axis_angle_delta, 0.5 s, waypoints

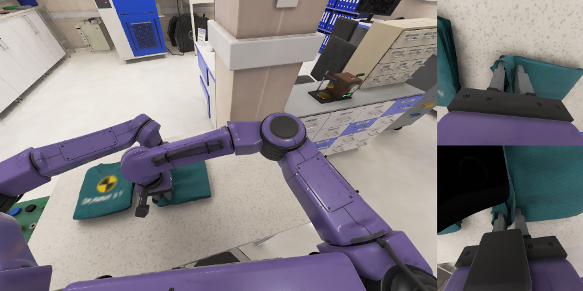R 336 166 32, 0 0 -100, 14 -99 0, 21. L 459 186 32, 0 0 -100, 14 -99 0, 25. Base. Head -5 50. Camera 127 -6 539, 64 -6 -77, -9 -100 0

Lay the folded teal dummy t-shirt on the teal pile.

right position: -0.2 1.3 2.9; rotation: 0.30 -0.95 -0.02 0.5; gripper: 2.6
left position: -0.3 1.4 2.9; rotation: -0.64 0.77 0.01 0.7; gripper: 2.6
base: 0.0 0.0 0.0
head: -0.1 0.0
